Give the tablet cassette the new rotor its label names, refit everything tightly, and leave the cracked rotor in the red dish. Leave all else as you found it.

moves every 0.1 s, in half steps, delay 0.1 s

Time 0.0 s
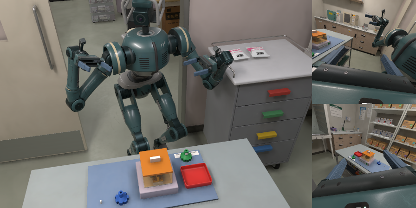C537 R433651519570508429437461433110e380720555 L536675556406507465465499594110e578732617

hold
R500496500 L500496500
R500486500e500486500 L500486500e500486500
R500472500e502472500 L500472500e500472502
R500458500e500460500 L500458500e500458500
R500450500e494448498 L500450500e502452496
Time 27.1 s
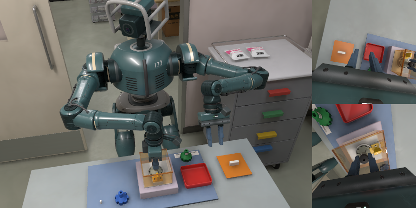C537 R492708429500600500514500401024e419656445 L552690436509588454402500482032e604659506

R496500498498386500500
R496500498498386500500
R496500498498386500500
R496500496498386498500
R498500496498386498500
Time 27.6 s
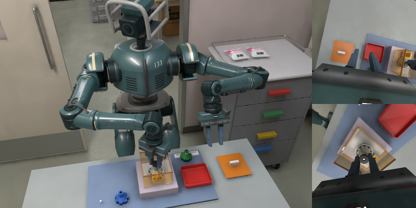C537 R491708429500600501592501460024e419656445 L552690436509588454402500482032e604659506

R498500496498386498500
R498500496498386498500
R498500496498386498500
R498500496498386498500
R500500496498392498510
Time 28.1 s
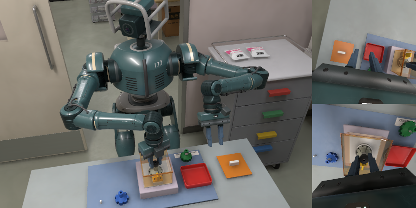C537 R491708429499600501582500558024e419656445 L551690436509588454402500482032e604659506

R500500496500430498508
hold
R500500502500496498500
R500500502500508498500
R500500500500546500500
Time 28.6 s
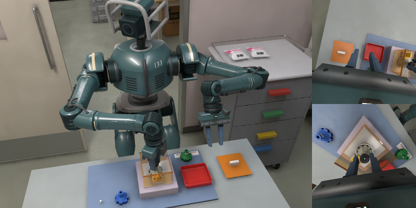C537 R491708428500600501543499590032e419656445 L551690436509588454402500482032e604659506

R500500500500588502500
R500500500500610502500
R500500500500612500500
R500500500500614500500
R500500500502614500500
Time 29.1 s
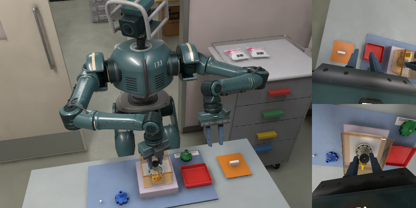C537 R491708428500600500592500540032e419657445 L551690436509588454402500482032e604659506

R500500500502614500500e500494500 Le500498500
R500500500500614500500
R500500500500614500500
R500500500502614500500
R500500500502614500500
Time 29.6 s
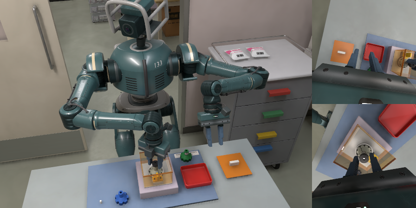C537 R491708428500600500582500443032e418656445 L551690436509588454402500482032e604659506

R500500500500614500500
R500500500500614502500
R500500500502614502500
R500500500502614500500
R500500500500614500500
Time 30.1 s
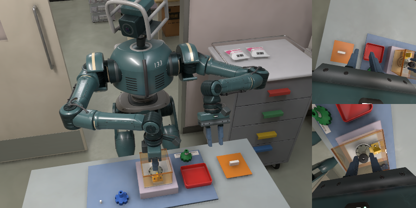C537 R491708428500600501494501400032e419656445 L551690436509588454402500482032e604659506

R500500500500616500500
R500500500500616500500
R500500500502614500500e502494502
R500500500502614502500
R500500500500614502500
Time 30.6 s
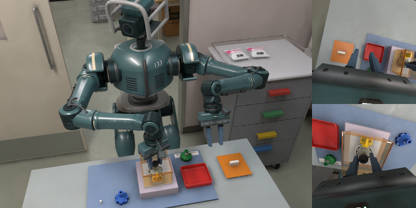C537 R491708428500600500412501453032e418656445 L551690436509588454402500482032e604659506

R500500500500614502500
R500500500500614500500
R500500500502614500500
R500500500502614500500
R500500500500614500500
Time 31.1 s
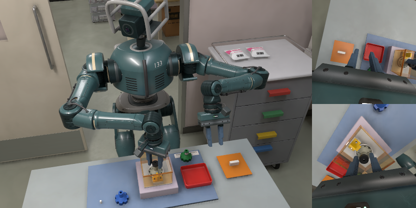C537 R491708428500600500414500551032e418655445 L551690436509588454402500482032e604659506

R500500500500614502500
R500500500502606502500
R500500500502568500500
R500500500500528500500
hold
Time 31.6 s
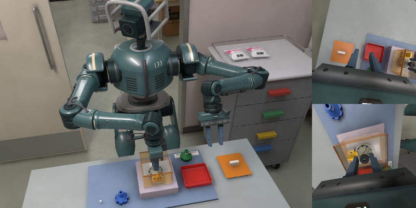C537 R491708428500600501486499599032e419655445 L551690436509588454402500482032e604659506

R500500500500500500467
hold
hold
hold
hold
